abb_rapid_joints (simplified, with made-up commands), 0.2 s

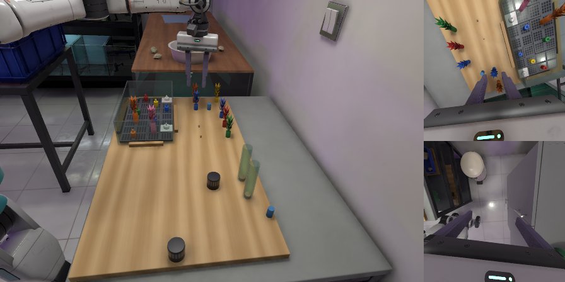R joints -32 126 30 88 121 -85 16, 460 -420 233, 0 0 -100, 0 -100 0, 128. L joints 103 73 -103 59 -86 92 78, 443 624 128, -1 -1 -100, -100 -4 1, 42. Torso joints 352. Base. Camera 542 -206 486, -3 81 -59, 100 8 6
T_ROB_R: MoveAbsJ [-32.1,126.4,30.5,87.9,120.5,-84.6,15.8], v10, fine, tool0;
T_ROB_R: g_MoveTo 128.0;
T_ROB_L: MoveAbsJ [103.1,72.8,-102.8,58.8,-86.3,92.1,78.1], v10, fine, tool0;
T_ROB_L: g_MoveTo 42.4;
Set_torso [351.6];
Set_base [0.0,0.0,0.0];

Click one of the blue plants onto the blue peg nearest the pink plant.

T_ROB_R: MoveAbsJ [-32.2,126.4,30.5,87.8,120.6,-84.6,15.7], v10, fine, tool0;
T_ROB_L: MoveAbsJ [101.9,73.0,-103.0,59.1,-86.2,90.3,78.1], v50, fine, tool0;
Set_base [0.1,0.0,0.0];
